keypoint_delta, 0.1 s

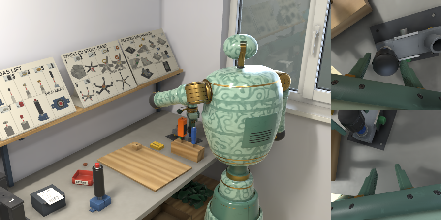R 316 1070 2203, -47 86 19, 39 0 92, 40. L 165 1067 2209, 1 100 0, -16 0 99, 66. Base. Camera 1164, 0 39 92, 100 0 0

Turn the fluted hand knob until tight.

R500500500 L501499500494501473505501529 B500500500
